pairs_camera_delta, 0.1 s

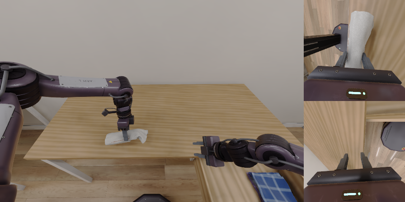R 215 232 548, -34 32 89, 0 94 -34, 38. L -133 181 607, 1 90 43, -2 -43 90, 45. Base. Head 0 45. Camera 1482, 0 -70 -71

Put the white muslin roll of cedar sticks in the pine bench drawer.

R: position x=-1 y=+0 z=-1 rotation rx=+0.0 ry=+0.0 rz=+0.0 | L: position x=-1 y=+0 z=-1 grip=-2 | base forward=-2 left=-7 turn_left=+0.0 | head pan=+0.1 tilt=+0.0
